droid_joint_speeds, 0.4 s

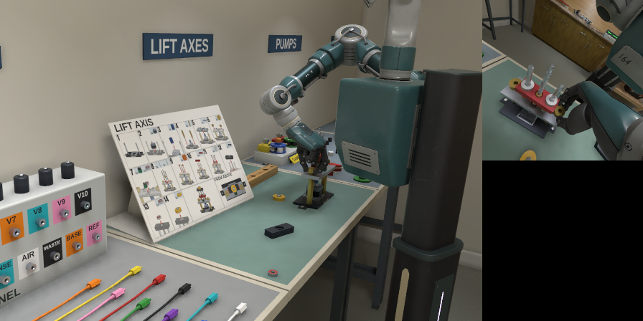R joints 114 9 -118 113 -45 87 59, 308 -17 118, 8 -16 -98, -87 -50 1, 15, tips 11 33 124, 25 64 126, 6 63 124, -10 43 56, -22 41 51. Torso joints 689. Base. Camera -642 932 504, 78 -57 -27, -58 -81 5

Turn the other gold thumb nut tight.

[-0.12, 0.21, 0.05, -0.06, 0.10, -0.09, 0.44, 1.00, 0.005, 0.002, -0.003, -0.001, -0.002, -0.001, 0.000, 0.000, 0.000, 0.000, 0.000, 0.000, 0.000, 0.000, 0.000, -0.002, 0.000, 0.000, 0.000]
